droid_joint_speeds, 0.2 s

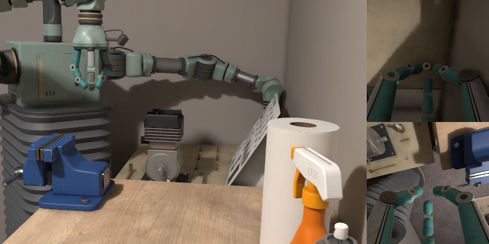R joints 123 18 -99 85 -98 116 -68, 481 -57 349, 0 0 -100, 11 -99 0, 22, tips 0 -19 146, 16 10 147, -16 10 146. L joints 91 80 -116 42 -95 83 16, 329 780 40, 5 4 -100, 17 98 5, 23, tips 0 19 146, 17 -10 147, -17 -10 147. Torso joints 294. Base. Camera 1546 -519 494, -80 57 -21, 57 82 3

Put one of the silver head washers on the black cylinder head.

[0.00, 0.00, 0.00, 0.00, 0.00, 0.00, 0.00, 0.84, 0.000, 0.000, 0.000, 0.000, 0.000, 0.000, 0.000, 0.000, 0.000, -0.25, -0.07, 0.04, -0.11, 0.28, -0.15, -0.06, 0.83, 0.000, 0.000, 0.000, 0.000, 0.000, 0.000, 0.000, 0.000, 0.000, 0.000, 0.000, 0.000, 0.00]
